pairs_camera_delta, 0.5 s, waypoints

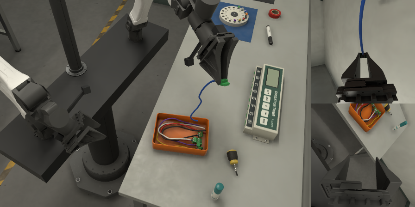R -186 89 971, 65 51 57, 39 42 -82, 75. L 176 -64 791, 39 85 -35, 85 -20 49, 19. Camera 966, 2 -60 -80

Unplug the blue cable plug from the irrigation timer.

R: position x=+0 y=+0 z=+0 rotation rx=+0.0 ry=+0.0 rz=-0.1 | L: position x=+19 y=+48 z=+64 rotation rx=+7.0 ry=-8.9 rz=+0.1 grip=-10
